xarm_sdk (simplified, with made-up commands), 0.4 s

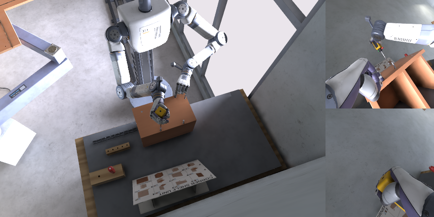R 723 -211 461, 97 23 9, 21 -96 17, 0, tips 24 50 101, 20 49 118, 5 30 86, -8 26 86, -23 38 100. L 516 -37 225, 50 -61 -61, -46 41 -79, 0, tips 21 -44 80, 17 -47 124, 6 -44 74, -10 -40 66, -23 -38 59. Base. Camera 1052 -410 1412, -38 20 -90, 46 89 0
right.set_servo_cartesian([722.9, -210.7, 460.8, 62.0, -78.6, 130.8])
right.set_gripper_position(0)
right.move_thumb(23.7, 49.9, 100.6)
right.move_index(19.5, 48.9, 118.2)
right.move_middle(5.5, 30.3, 85.7)
right.move_ring(-8.3, 26.1, 86.1)
right.move_little(-22.9, 37.8, 100.1)
left.set_servo_cartesian([515.8, -36.7, 225.2, -127.9, -4.3, -137.0])
left.set_gripper_position(0)
left.move_thumb(21.4, -44.4, 80.3)
left.move_index(17.2, -47.5, 124.4)
left.move_middle(5.9, -43.5, 74.1)
left.move_ring(-9.7, -40.2, 65.8)
left.move_little(-22.5, -38.3, 59.4)
base.move(0.0, 0.0, 0.0)

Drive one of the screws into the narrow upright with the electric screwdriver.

right.set_servo_cartesian([721.9, -209.7, 453.0, 63.4, -78.8, 129.4])
right.move_thumb(25.9, 77.5, 78.6)
right.move_index(19.6, 35.5, 111.4)
right.move_middle(6.0, 28.9, 76.0)
right.move_ring(-7.3, 19.8, 72.9)
right.move_little(-18.7, 34.1, 96.9)
left.set_servo_cartesian([516.5, -36.7, 218.6, -128.6, -4.4, -136.9])
left.move_thumb(21.3, -44.5, 80.4)
left.move_index(19.1, -37.1, 120.5)
left.move_middle(5.9, -43.5, 74.2)
left.move_ring(-9.7, -40.7, 66.6)
left.move_little(-22.1, -38.8, 59.8)
base.move(-0.1, -0.1, 0.0)
